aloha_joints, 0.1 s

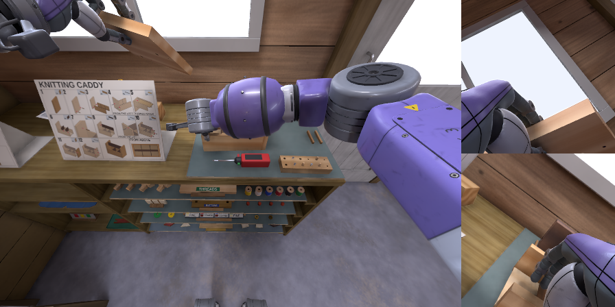R joints 114 6 -106 86 39 -70 95, 593 90 123, 21 1 -98, 98 4 21, 38, tips 15 20 125, 24 73 125, 6 73 126, -10 40 66. L joints 114 77 -67 133 36 -46 64, 531 203 434, 74 -20 -64, -62 17 -76, 11, tips 10 -33 124, 23 -58 124, 6 -61 125, -11 -43 56. Torso joints 440. Base. Head 1 49. Camera 161 1 501, 66 1 -75, 1 -100 0
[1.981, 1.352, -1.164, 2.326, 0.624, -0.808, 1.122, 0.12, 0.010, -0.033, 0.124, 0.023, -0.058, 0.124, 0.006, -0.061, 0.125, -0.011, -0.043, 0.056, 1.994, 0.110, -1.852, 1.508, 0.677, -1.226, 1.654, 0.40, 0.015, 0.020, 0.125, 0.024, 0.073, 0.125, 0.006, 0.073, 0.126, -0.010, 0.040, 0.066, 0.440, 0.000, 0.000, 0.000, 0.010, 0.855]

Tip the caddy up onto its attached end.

[1.981, 1.353, -1.164, 2.327, 0.622, -0.808, 1.123, 0.00, 0.014, -0.069, 0.107, 0.021, -0.043, 0.118, 0.005, -0.042, 0.115, -0.011, -0.043, 0.056, 1.995, 0.111, -1.852, 1.509, 0.677, -1.227, 1.654, 0.40, 0.015, 0.020, 0.124, 0.023, 0.073, 0.125, 0.006, 0.073, 0.126, -0.010, 0.040, 0.065, 0.440, 0.000, 0.000, 0.000, 0.010, 0.855]
